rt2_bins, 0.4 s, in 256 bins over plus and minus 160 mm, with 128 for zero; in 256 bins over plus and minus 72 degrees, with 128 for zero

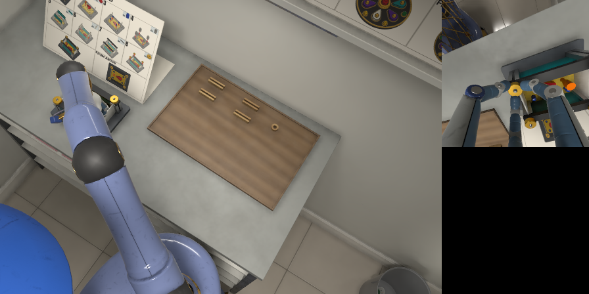R 359 493 938, 0 0 -100, 77 64 0, 20, tips 0 -18 146, 16 9 146, -16 9 145. Base. Camera 36 -65 2079, 38 16 -91, 53 -84 7

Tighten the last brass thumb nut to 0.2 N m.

0 128 128 128 128 128 43 246 128 127 128 129 129 129 128 128 128 128 128 128
